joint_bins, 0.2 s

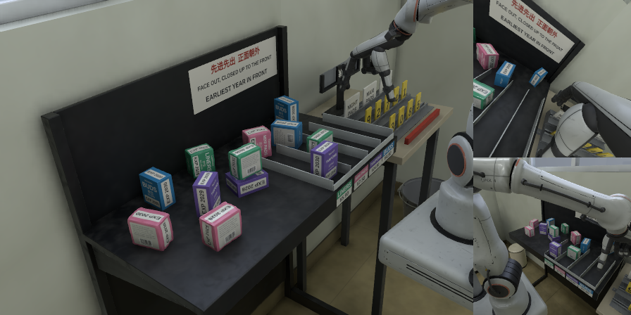R joints 36 -13 122 17 51 -67, 486 -190 136, 0 0 -100, 100 0 0, 136, tips 21 -16 175, 33 148 177, 9 149 178, -14 57 94, -30 55 85. Torso joints 472. Base. Camera -262 942 651, 68 -55 -48, -66 -75 -8

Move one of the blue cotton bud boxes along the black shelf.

128 127 126 126 130 129 255 128 128 128 128 128 128 128 128 128 128 128 128 128 128 128 114 128 128 128
